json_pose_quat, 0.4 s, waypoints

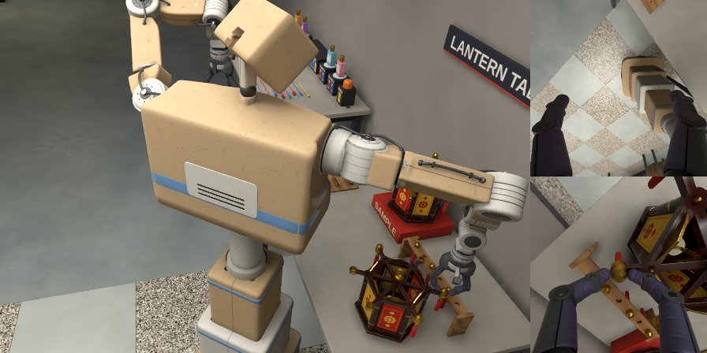R 196 -567 198, -2 1 -100, -1 100 1, 21, tips 0 -19 146, 0 19 147. L 352 280 544, 0 0 -100, 0 -100 0, 126, tips 0 75 146, 0 -74 147. Base. Camera -760 -415 1231, 71 33 -62, 44 -90 2
{"right": {"position": [0.196, -0.567, 0.198], "rotation": [0.008, 0.005, -1.000, -0.006], "gripper": 0.021, "thumb": [0.000, -0.019, 0.146], "index": [0.000, 0.019, 0.147]}, "left": {"position": [0.352, 0.280, 0.544], "rotation": [0.001, -1.000, 0.000, 0.001], "gripper": 0.126, "thumb": [0.000, 0.075, 0.146], "index": [0.000, -0.074, 0.147]}, "base": [0.000, 0.000, 0.000]}

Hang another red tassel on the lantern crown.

{"right": {"position": [0.195, -0.566, 0.201], "rotation": [0.009, 0.006, -1.000, -0.007], "gripper": 0.033, "thumb": [0.000, -0.025, 0.146], "index": [0.000, 0.025, 0.147]}, "left": {"rotation": [0.000, -1.000, 0.000, 0.001]}}
